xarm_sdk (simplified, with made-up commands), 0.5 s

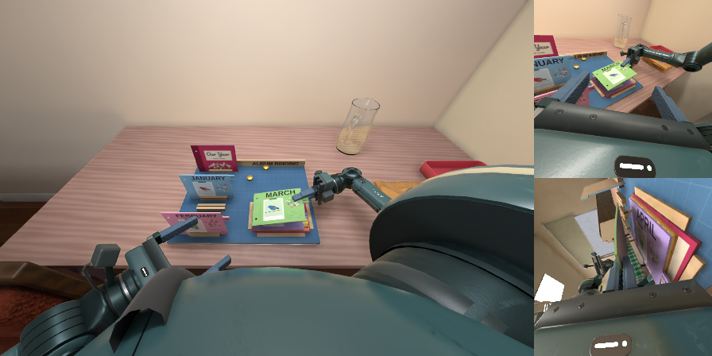R 376 -285 854, 12 98 -14, -6 -13 -99, 3. L 295 3 983, 32 -93 -20, -95 -33 1, 110. Base. Head -27 46. Camera 101 -36 1332, 62 -31 -72, -45 -89 0
right.set_servo_cartesian([376.1, -284.5, 854.1, -97.9, 2.6, -7.4])
right.set_gripper_position(23)
left.set_servo_cartesian([295.3, 2.6, 982.9, 178.1, -78.3, -69.2])
left.set_gripper_position(850)
base.move(0.0, 0.0, 0.0)
head.move(-26.7, 46.4)

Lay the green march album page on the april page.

right.set_servo_cartesian([377.0, -284.9, 846.8, -97.9, 2.5, -7.4])
right.set_gripper_position(17)
base.move(-0.1, 0.0, 0.0)
head.move(-26.6, 46.4)
